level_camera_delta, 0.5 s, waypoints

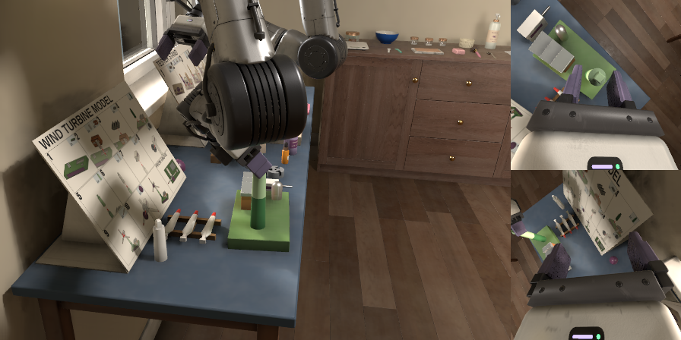R -183 248 1171, -40 65 -65, -85 0 53, 94. L 11 402 877, 57 76 29, 46 -1 -89, 42. Base. Camera 581, 1 43 90, 100 -3 0

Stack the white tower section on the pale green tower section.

R500500500 L408505461500466500500 B500500500
